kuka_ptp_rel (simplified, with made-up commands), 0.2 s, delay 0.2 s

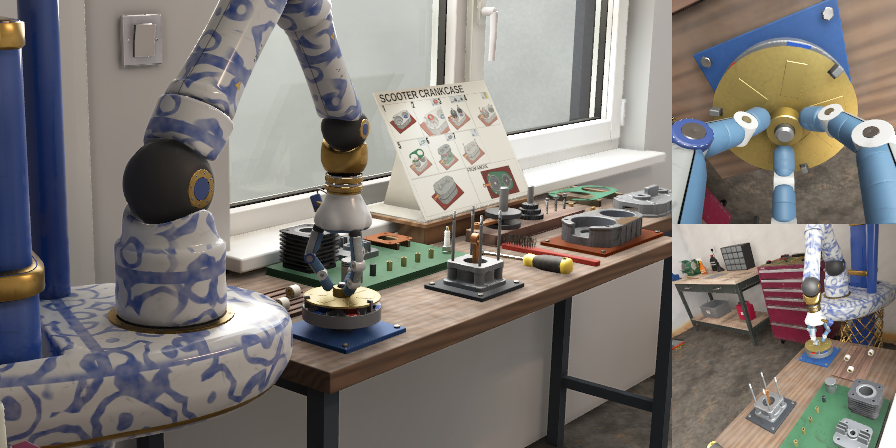R joints -30 33 4 111 -3 36 63, 419 237 77, -1 0 -100, 89 -46 -1, 28, tips 0 -21 147, 19 11 147, -20 12 147. Torso joints 494. Base. Camera -354 -1316 567, 43 88 -22, 90 -44 1

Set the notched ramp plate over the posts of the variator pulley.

PTP_REL {A1 0.72, A2 -8.57, A3 0.42, A4 7.21, A5 0.74, A6 -4.16, A7 -0.63}
GRIP(49.1)
SET_thumb({thumb_x 0.0, thumb_y -7.8, thumb_z 0.3})
SET_index({index_x 7.1, index_y 3.5, index_z 0.1})
SET_middle({middle_x -5.7, middle_y 3.5, middle_z 0.1})
